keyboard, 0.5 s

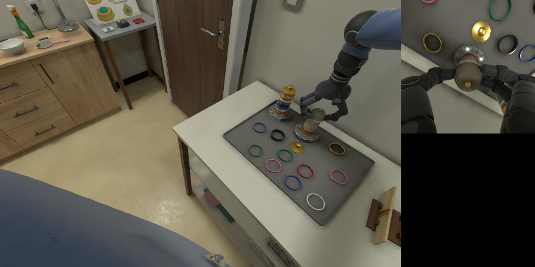R 482 582 572, 3 100 -1, -94 3 35, 48, tips 0 -37 161, 15 33 160, -15 35 162. Camera 704, 0 77 64, 100 0 0

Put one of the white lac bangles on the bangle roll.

> f56 x1 thumb 0 -12 6 index 0 11 4 middle 0 8 3
